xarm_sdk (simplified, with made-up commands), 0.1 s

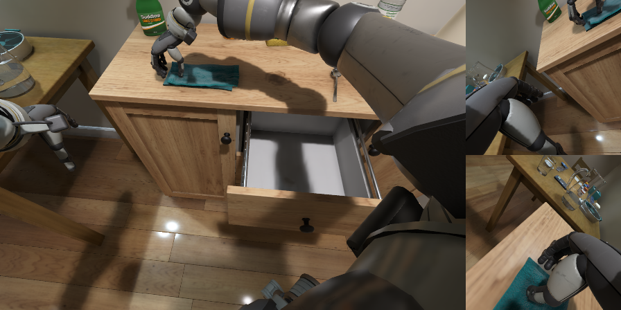R 801 -234 828, -2 -3 -100, 68 73 -4, 33, tips 13 16 104, 18 63 105, 3 62 105, -11 62 102, -23 64 92. L 678 40 870, 4 -1 -100, -95 31 -4, 81, tips 13 10 103, 18 -89 104, 3 -89 105, -11 -90 102, -24 -88 86. Camera 306 -45 1184, 43 -35 -83, -63 -77 0
right.set_servo_cartesian([801.0, -234.4, 828.0, -177.9, 0.1, 136.8])
right.set_gripper_position(353)
right.move_thumb(12.6, 16.4, 104.2)
right.move_index(17.8, 62.6, 105.0)
right.move_middle(3.2, 62.4, 105.1)
right.move_ring(-10.8, 62.5, 102.1)
right.move_little(-23.1, 64.4, 92.0)
left.set_servo_cartesian([677.5, 39.7, 869.7, -177.7, 0.0, -107.8])
left.set_gripper_position(850)
left.move_thumb(12.6, 10.3, 103.3)
left.move_index(17.7, -89.0, 104.3)
left.move_middle(3.4, -89.5, 105.3)
left.move_ring(-10.6, -90.1, 102.1)
left.move_little(-23.6, -87.9, 85.7)

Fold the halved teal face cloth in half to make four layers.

right.set_servo_cartesian([798.8, -233.8, 819.0, -178.0, 0.0, 136.9])
right.move_thumb(12.7, 16.5, 104.2)
right.move_index(17.8, 63.1, 105.2)
right.move_middle(3.3, 62.9, 105.6)
right.move_ring(-11.5, 61.8, 102.7)
right.move_little(-23.3, 65.0, 91.5)
left.set_servo_cartesian([677.4, 39.8, 870.0, -177.7, 0.0, -107.8])
